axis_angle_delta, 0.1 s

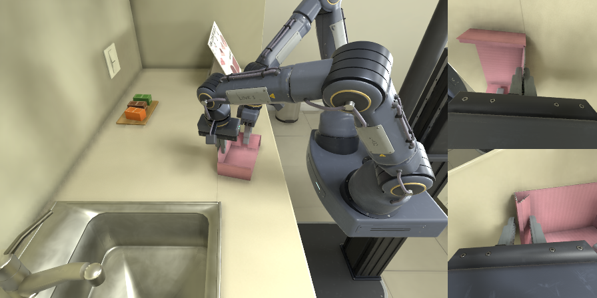R 413 -73 29, 10 11 -99, 26 96 13, 25. L 500 40 70, -7 -25 -97, 97 -26 0, 1. Base. Camera 489 679 555, 0 -80 -61, -100 -1 0

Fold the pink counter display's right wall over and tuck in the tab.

right position: 0.0 -0.2 -0.9; rotation: -0.97 0.24 0.00 6.9; gripper: 2.4
left position: 0.0 0.0 -0.3; rotation: 0.25 0.87 0.42 0.1; gripper: 0.0
base: 0.0 0.0 0.0
